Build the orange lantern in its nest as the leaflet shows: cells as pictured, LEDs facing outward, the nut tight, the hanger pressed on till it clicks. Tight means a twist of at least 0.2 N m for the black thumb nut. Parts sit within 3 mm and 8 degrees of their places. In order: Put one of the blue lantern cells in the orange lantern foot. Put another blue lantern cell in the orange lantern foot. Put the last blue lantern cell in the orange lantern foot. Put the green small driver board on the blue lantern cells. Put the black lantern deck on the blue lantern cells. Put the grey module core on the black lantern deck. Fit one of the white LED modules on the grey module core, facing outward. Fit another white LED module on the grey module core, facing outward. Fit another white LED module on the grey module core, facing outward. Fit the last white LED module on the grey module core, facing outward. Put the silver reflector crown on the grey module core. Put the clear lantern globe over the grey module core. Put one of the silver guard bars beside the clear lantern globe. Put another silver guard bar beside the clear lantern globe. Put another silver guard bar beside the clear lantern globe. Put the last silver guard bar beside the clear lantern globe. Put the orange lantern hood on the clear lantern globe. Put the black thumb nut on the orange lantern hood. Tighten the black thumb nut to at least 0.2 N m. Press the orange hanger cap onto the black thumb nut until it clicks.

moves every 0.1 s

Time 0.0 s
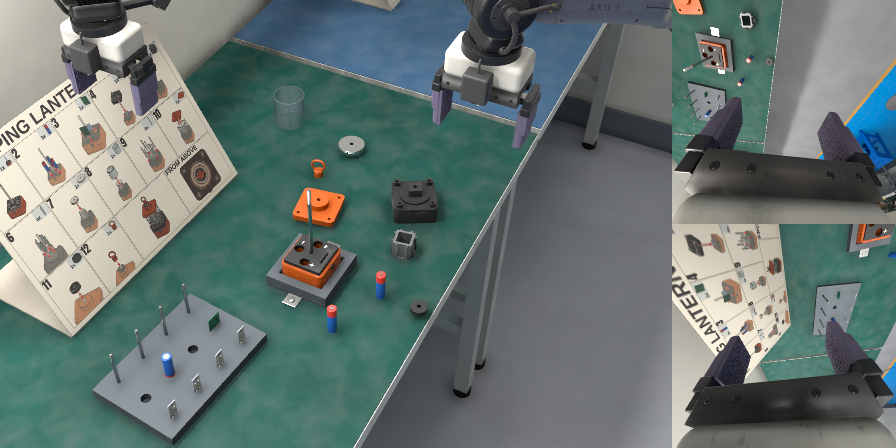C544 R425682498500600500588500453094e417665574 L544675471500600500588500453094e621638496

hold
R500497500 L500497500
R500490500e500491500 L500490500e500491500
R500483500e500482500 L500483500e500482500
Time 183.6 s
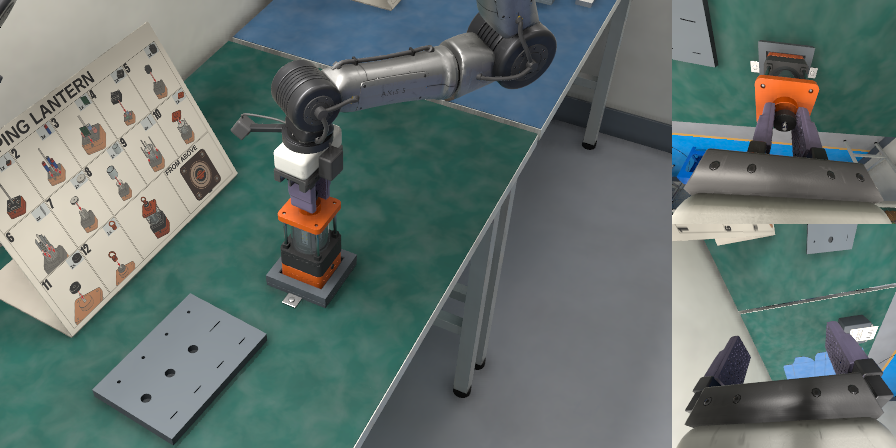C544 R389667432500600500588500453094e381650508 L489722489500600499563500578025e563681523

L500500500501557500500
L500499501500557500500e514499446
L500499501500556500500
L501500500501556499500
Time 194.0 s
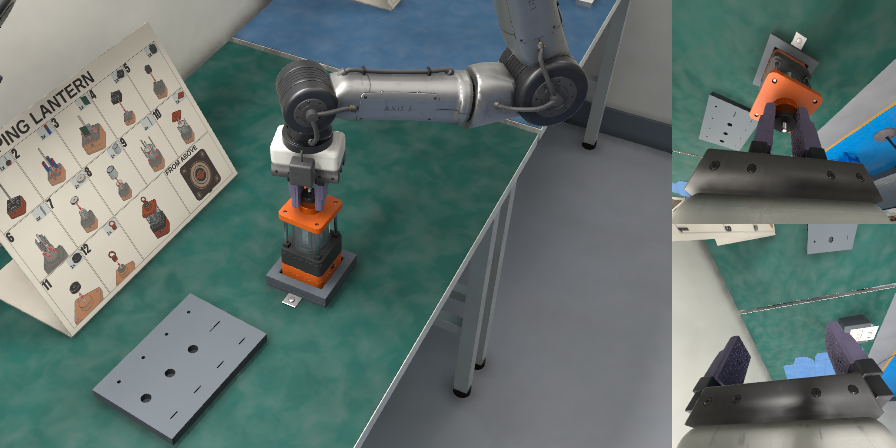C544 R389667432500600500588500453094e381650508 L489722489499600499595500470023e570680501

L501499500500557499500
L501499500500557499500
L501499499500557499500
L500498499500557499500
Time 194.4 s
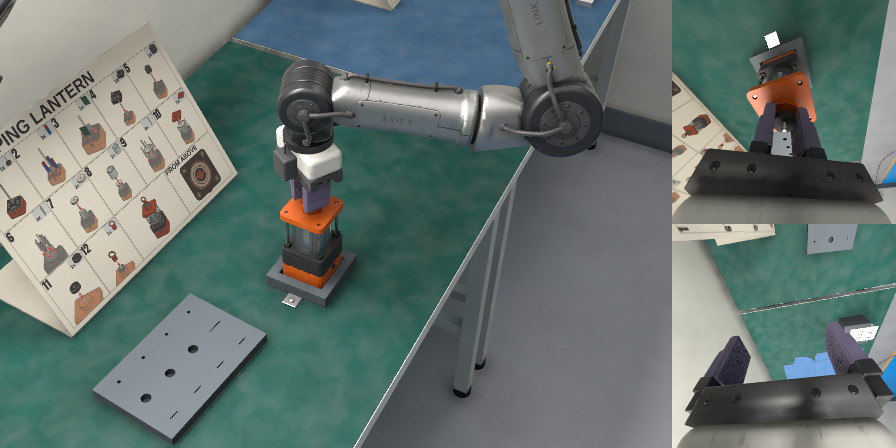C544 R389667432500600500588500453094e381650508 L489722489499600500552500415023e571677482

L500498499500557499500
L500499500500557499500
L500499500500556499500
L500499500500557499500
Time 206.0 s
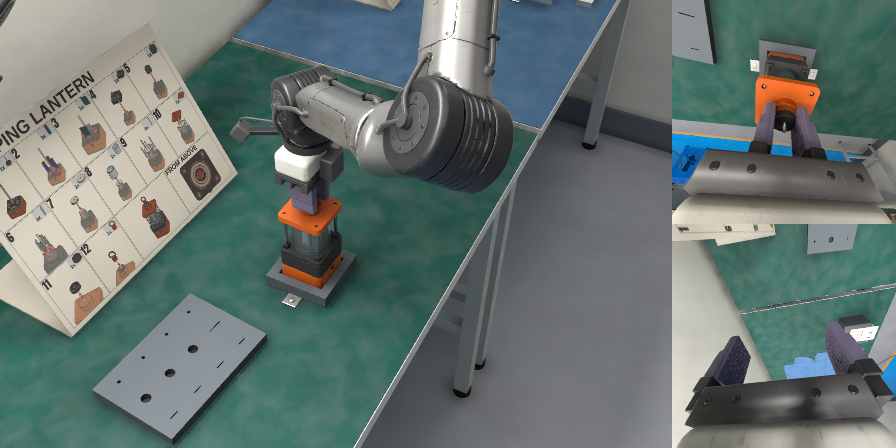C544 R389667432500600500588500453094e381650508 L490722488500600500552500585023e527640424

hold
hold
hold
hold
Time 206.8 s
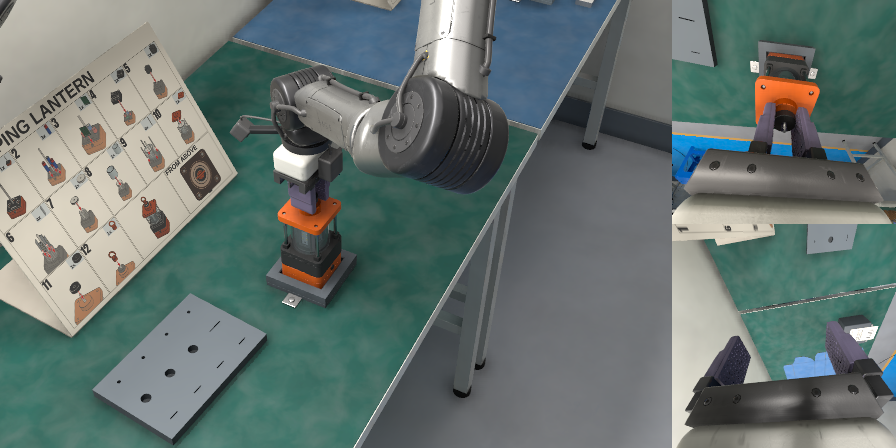C544 R389667432500600500588500453094e381650508 L489722489500600500554500584023e525641425

hold
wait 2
L499499501500501501511
hold
hold
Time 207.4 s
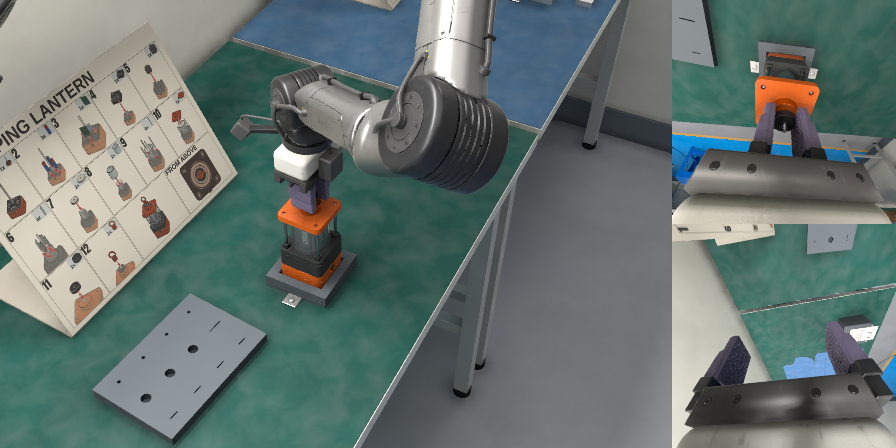C544 R389667432500600500588500453094e381650508 L489722489500600500554500584027e525641425

L500500500
L501501499500501500500
hold
L500500500
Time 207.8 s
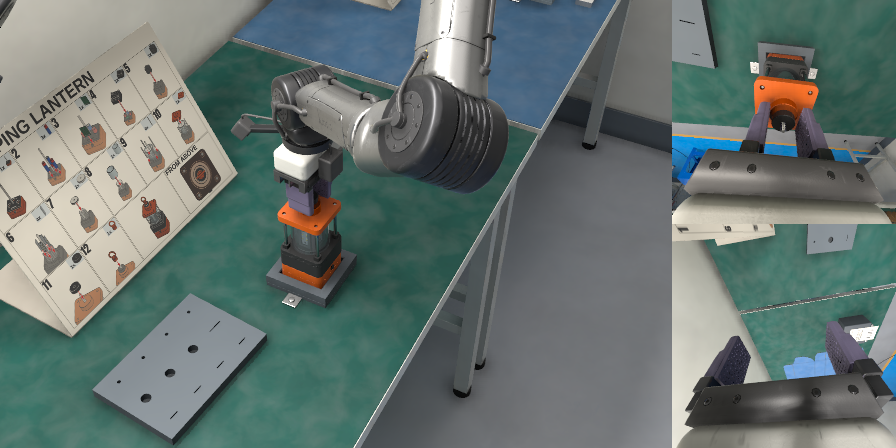C544 R389667432500600500588500453094e381650508 L489722489500600500555500584034e525640425

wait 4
L500500499
hold
hold
hold
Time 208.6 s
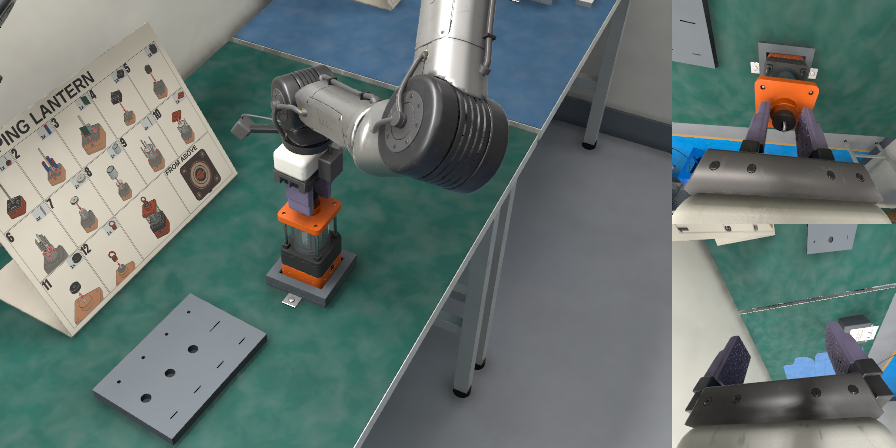C544 R389667432500600500588500453094e381650508 L489722489500600500555500583034e525640424

L501493500
L501483500
L500471500
L500466503500500500486
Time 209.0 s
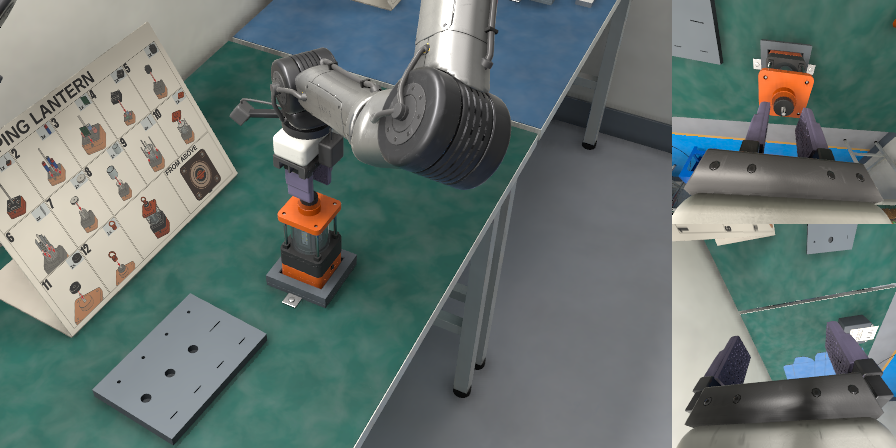C544 R389667432500600500588500453094e381650508 L489713489500600500555501583034e525637423

L501479518500498500500
L502498536500495500500
L503514548501494499500
L503522549500494500500
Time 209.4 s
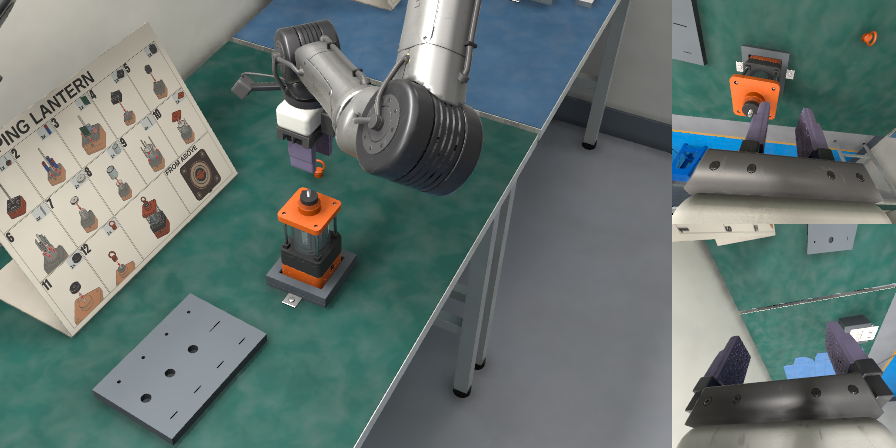C544 R389667432500600500588500453094e381650508 L490714503500600500550500587034e520644428

L504525547500494500500e491544538
L504525548500494500500e503547542
L503525547500494500500e511546545
L504526547500494500500e508540546
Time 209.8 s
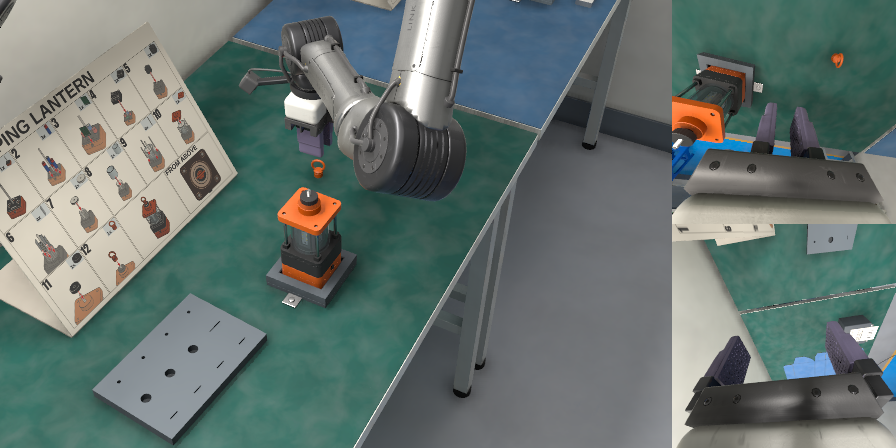C544 R389667432500600500588500453094e381650508 L491723520500600500543500590020e519663445

L504525547500495501500e510536547
L503525547500495501500e513533549
L504526545500494500500e511528547
L503529541500495500500e506521543
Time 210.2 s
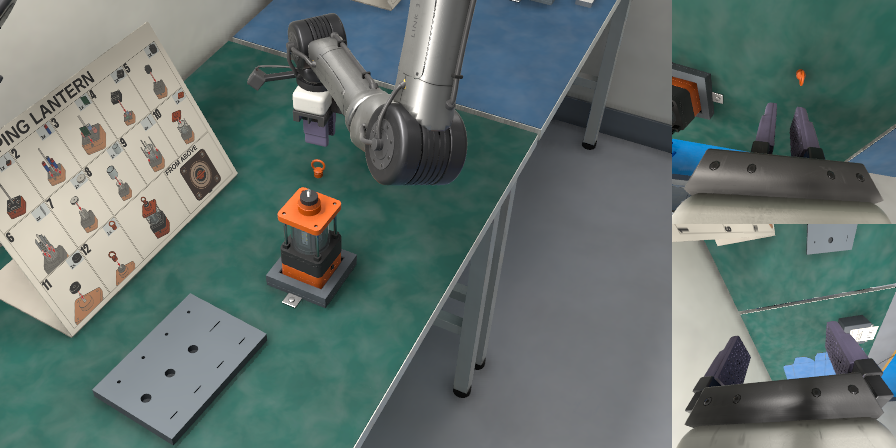C544 R389667432500600500588500453094e381650508 L492734540500600500535500594020e523677465

L501533527500497500500e513516534
L501534512e516510523
L502529501
L500520499
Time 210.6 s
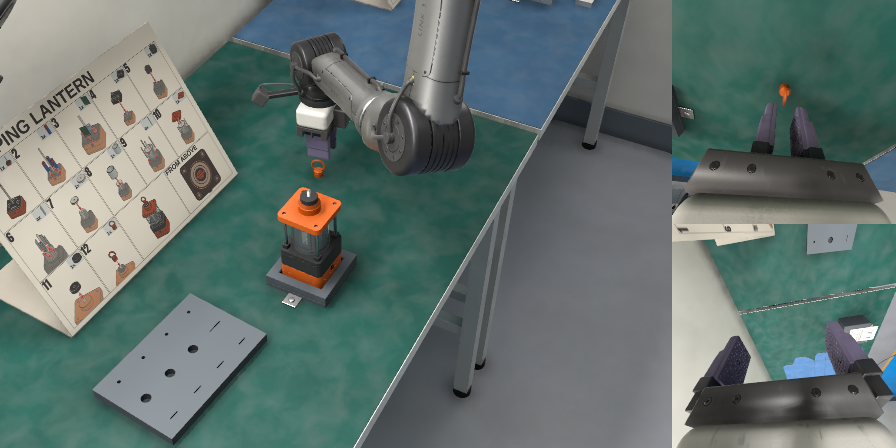C544 R389667432500600500588500453094e381650508 L493747547501600499533500594020e527681476

L499510499
hold
hold
L500500500
L500500500500499500500
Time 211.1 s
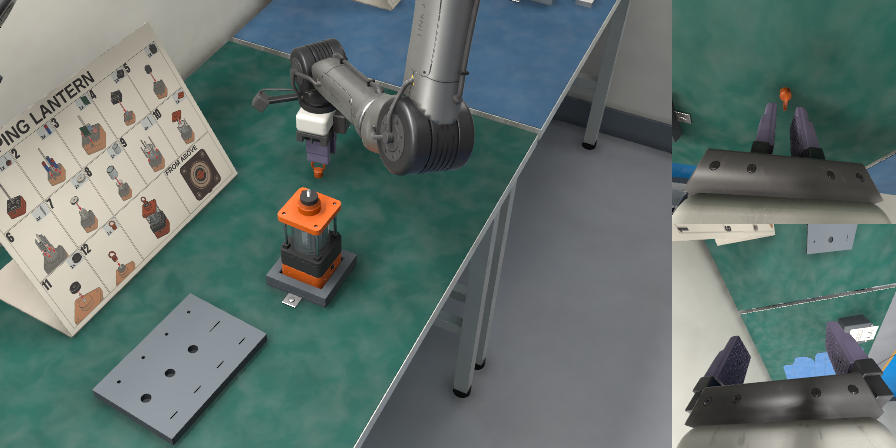C544 R389667432500600500588500453094e381650508 L493749547500600500533500594020e527681476

L500502500501495500500
L501505500501491501500
L501511501500491501500
L500516501500493500500
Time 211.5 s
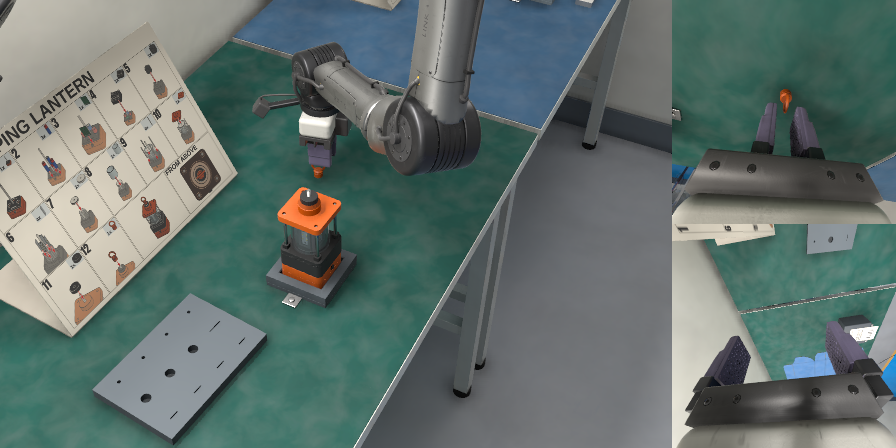C544 R389667432500600500588500453094e381650508 L493752547500600500524500597020e530682478

L499516501500496500500
L499513500
L501507500
L500503500
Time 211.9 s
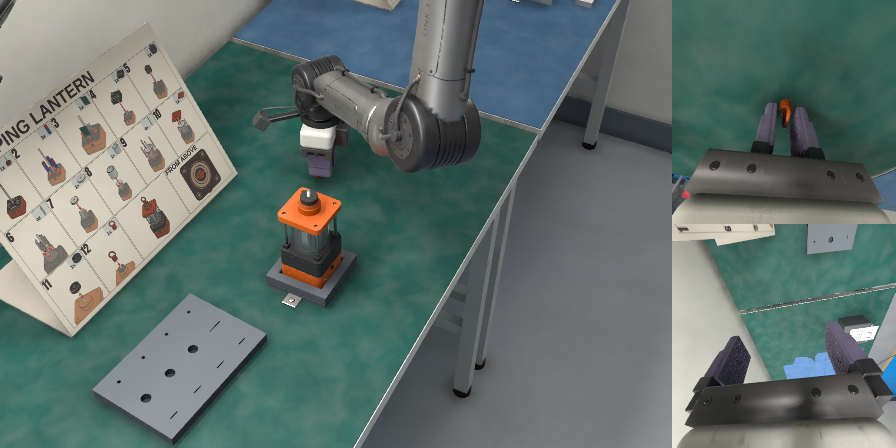C544 R389667432500600500588500453094e381650508 L493757547500600500520500598020e530683480

hold
L500500500500500500480
hold
hold
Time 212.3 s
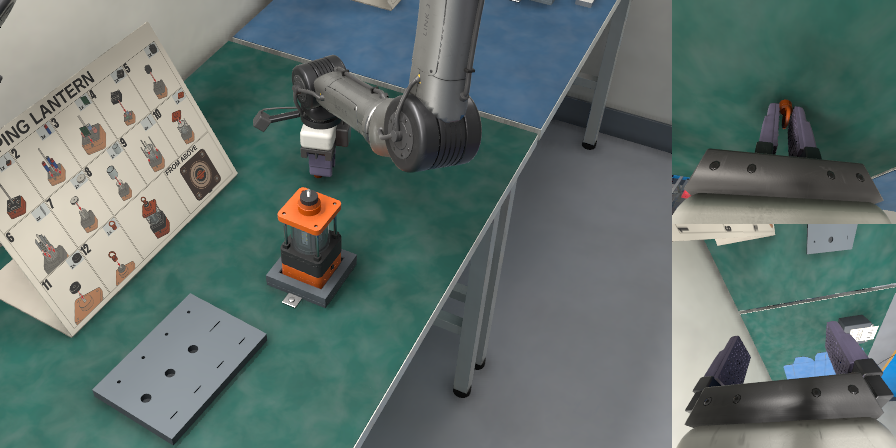C544 R389667432500600500588500453094e381650508 L493757547500600500520500598011e530683480

hold
hold
hold
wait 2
L500492500
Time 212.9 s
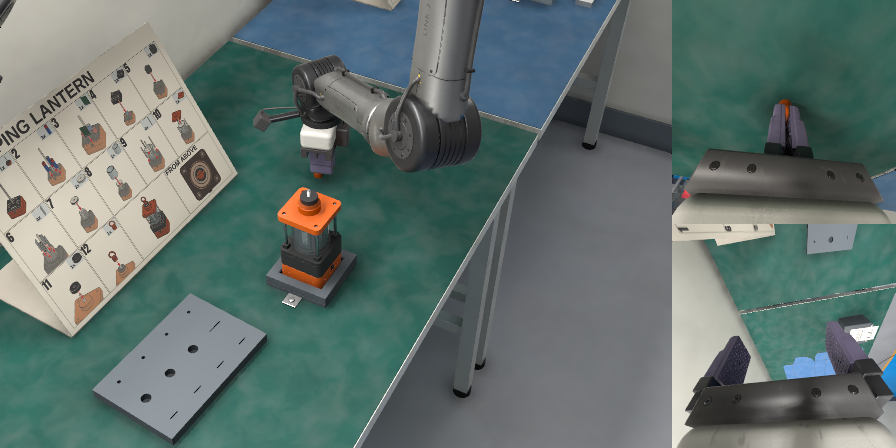C544 R389667432500600500588500453094e381650508 L493757547500600500520500598004e530683480

L500482498500499500500
L499471493500496500500
L499464487500492500500
L499461479500486500500
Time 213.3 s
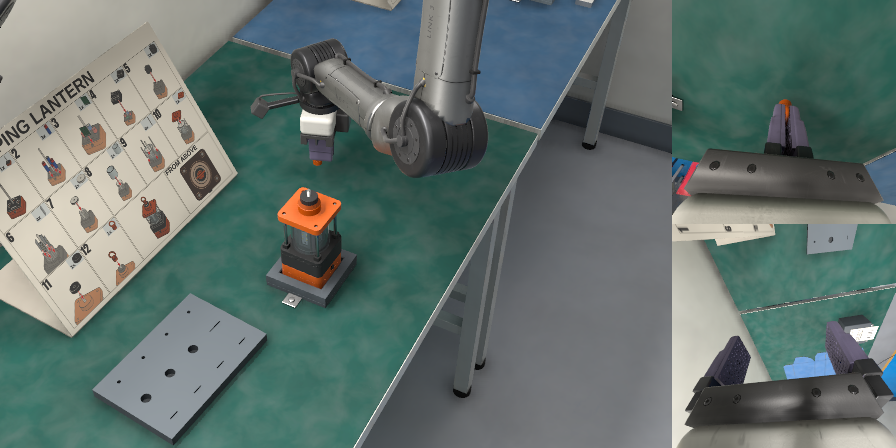C544 R389667432500600500588500453094e381650508 L493748545499600500517500599004e532681475

L498462472500482500500
L498464465500478500500
L497465460500474500500
L497467455499471499500
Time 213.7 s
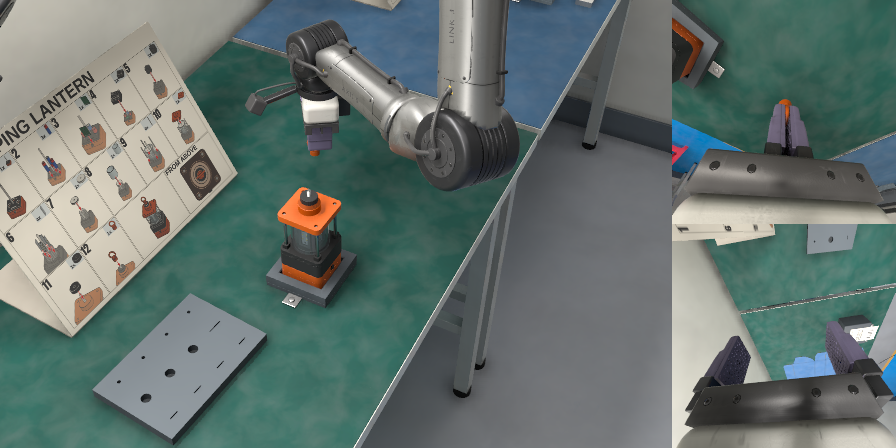C544 R389667432500600500588500453094e381650508 L492731531499600501484499599004e541678465

L497469453499469499500e531488481
L497472451499468500500e531488483
L498474451500468500500e529487483
L497475450500468500500e526486484
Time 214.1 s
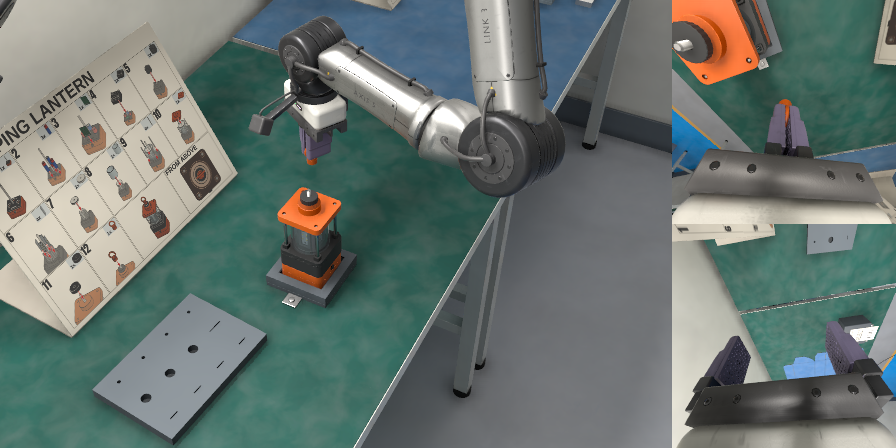C544 R389667432500600500588500453094e381650508 L491720514500600500448500585004e553673458

L497476451500469500500
L497479457499472500500
L498484465499477500500
L498494477500485500500
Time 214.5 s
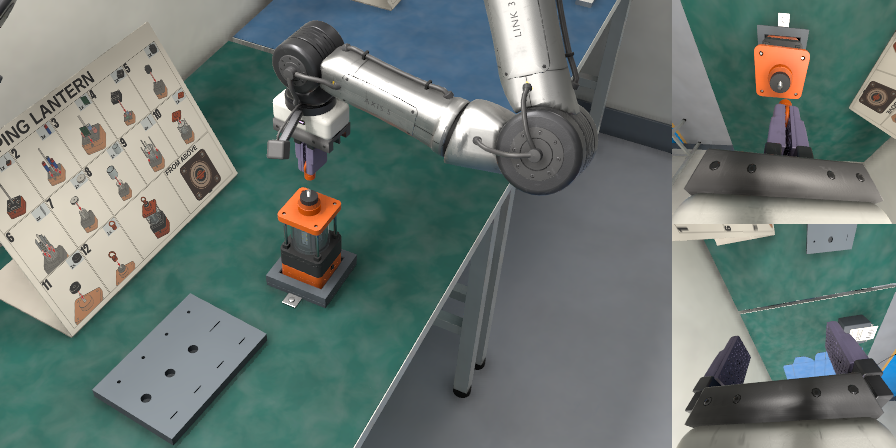C544 R389667432500600500588500453094e381650508 L490710494500600500416500554004e561667453

L499502487500492500500
L499504495500496500500
hold
hold
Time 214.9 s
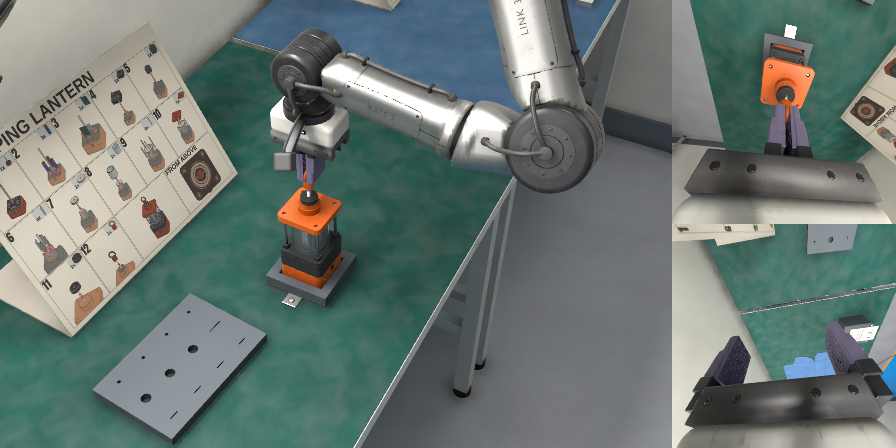C544 R389667432500600500588500453094e381650508 L490711490500600500412500547004e563666452

hold
L500502500500503500500
L500505500500504500500
L500507500
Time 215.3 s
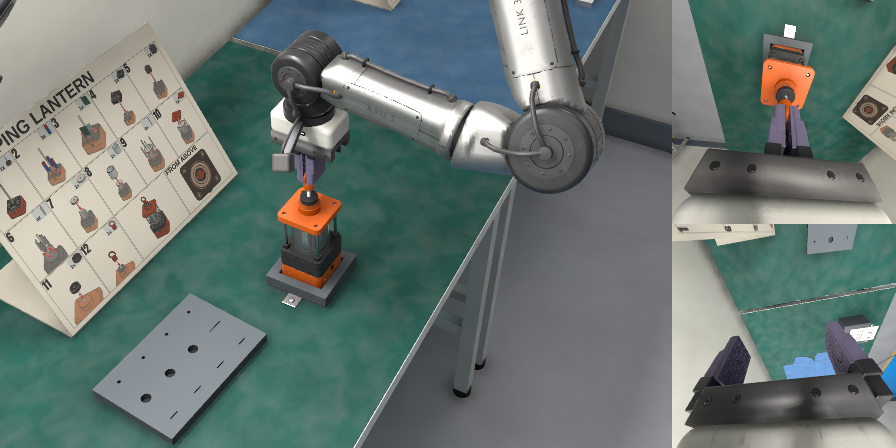C544 R389667432500600500588500453094e381650508 L490712490500600500413500549004e563666452

L500507500500501500500
hold
hold
hold
